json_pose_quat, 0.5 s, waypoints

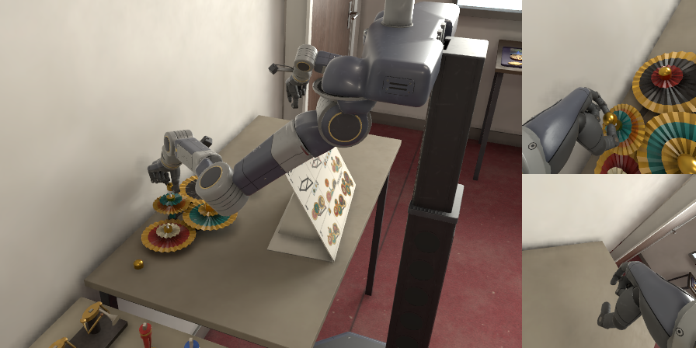R 438 -480 1000, -1 1 -100, 53 -85 -1, 22, tips 17 21 106, 17 73 107, 7 43 74, -10 40 66, -21 39 60. L 628 47 902, 0 0 -100, -87 50 0, 12, tips 18 -28 107, 18 -64 109, 6 -45 63, -10 -42 56, -22 -42 51. Base. Camera -148 1166 1735, 34 -79 -50, -92 -40 0
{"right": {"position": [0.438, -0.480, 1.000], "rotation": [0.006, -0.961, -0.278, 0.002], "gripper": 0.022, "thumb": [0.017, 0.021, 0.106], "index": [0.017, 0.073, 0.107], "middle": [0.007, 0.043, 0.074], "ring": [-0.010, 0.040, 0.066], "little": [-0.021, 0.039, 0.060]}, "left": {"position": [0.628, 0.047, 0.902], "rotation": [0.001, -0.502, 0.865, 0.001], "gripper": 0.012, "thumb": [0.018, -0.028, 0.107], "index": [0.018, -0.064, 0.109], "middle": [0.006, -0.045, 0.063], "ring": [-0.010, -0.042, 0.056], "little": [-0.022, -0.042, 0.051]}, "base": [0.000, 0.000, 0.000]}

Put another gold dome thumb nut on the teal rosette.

{"right": {"position": [0.438, -0.479, 1.000], "middle": [0.007, 0.044, 0.073], "little": [-0.021, 0.040, 0.059]}, "left": {"position": [0.629, 0.050, 0.897], "rotation": [0.002, -0.501, 0.865, 0.001], "gripper": 0.000, "thumb": [0.017, -0.034, 0.103], "index": [0.019, -0.055, 0.105], "middle": [0.006, -0.044, 0.063], "ring": [-0.011, -0.042, 0.057]}, "base": [0.000, -0.001, 0.000]}
